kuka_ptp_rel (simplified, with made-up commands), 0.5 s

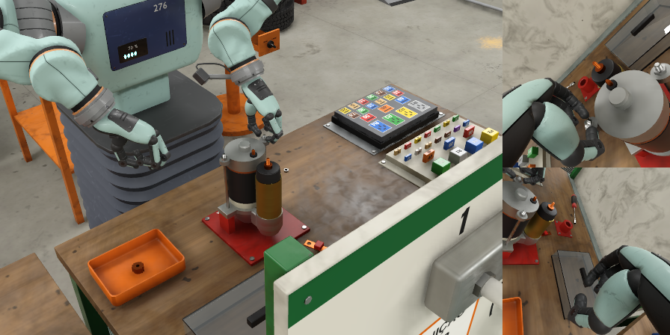R joints 128 88 -120 123 113 -41 23, 446 -219 252, 1 0 -100, 76 65 1, 6, tips 14 26 91, 15 53 92, 5 36 62. L joints 126 41 -112 125 89 -77 145, 419 45 179, -1 -1 -100, -99 -12 1, 7, tips 14 -26 91, 15 -53 92, 5 -37 62. Torso joints 278. Base. Camera 1133 -520 795, -64 48 -60, 62 79 -3

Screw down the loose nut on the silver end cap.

R: PTP_REL {A1 0.12, A2 -0.10, A3 0.01, A4 0.03, A5 -0.05, A6 -0.07, A7 0.23}
R: GRIP(5.8)
L: PTP_REL {A1 12.58, A2 -19.15, A3 -11.83, A4 -17.82, A5 41.06, A6 -2.99, A7 24.33}
L: GRIP(1.5)
L: SET_thumb({thumb_x 0.0, thumb_y -4.9, thumb_z 0.0})
L: SET_index({index_x 1.1, index_y 5.8, index_z 0.1})
